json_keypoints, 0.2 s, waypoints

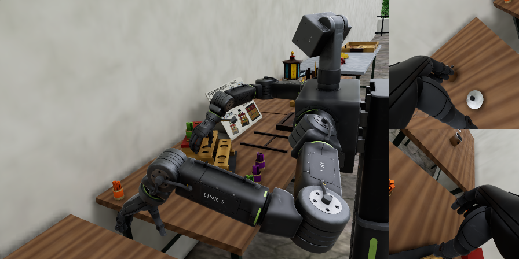R 506 -15 190, 22 -6 -97, 40 92 3, 62, tips 12 2 105, 18 77 106, 3 76 105, -10 77 102, -23 76 91. L 401 550 251, 0 0 -100, -100 0 0, 81, tips 13 10 103, 18 -89 104, 3 -90 105, -11 -90 102, -24 -88 86. Base. Camera -9 1044 728, 43 -83 -36, -90 -42 -9
{"right": {"points": [479.9, -7.8, 306.9, 489.6, -52.5, 188.6, 522.4, 22.5, 191.3], "thumb": [12.4, 1.9, 104.6], "index": [17.9, 76.7, 105.6], "middle": [3.4, 76.3, 105.3], "ring": [-10.3, 77.0, 102.3], "little": [-22.7, 76.0, 91.3]}, "left": {"points": [400.8, 550.4, 370.7, 350.2, 550.4, 250.8, 450.8, 550.4, 250.5], "thumb": [12.7, 10.3, 103.3], "index": [17.7, -89.0, 104.3], "middle": [3.3, -89.5, 105.2], "ring": [-10.5, -90.1, 102.1], "little": [-23.6, -87.9, 85.7]}, "base": [0.0, 0.0, 0.000]}

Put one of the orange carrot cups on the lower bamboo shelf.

{"right": {"points": [393.7, 61.6, 250.3, 427.7, 14.7, 137.5, 442.1, 95.5, 138.1], "thumb": [12.5, 1.3, 104.7], "index": [17.9, 77.4, 105.6], "middle": [3.5, 76.5, 105.3], "ring": [-10.3, 77.2, 102.3], "little": [-23.1, 77.9, 90.8]}, "left": {"points": [400.7, 549.9, 370.4, 350.3, 550.0, 250.5, 450.9, 550.1, 250.3]}}
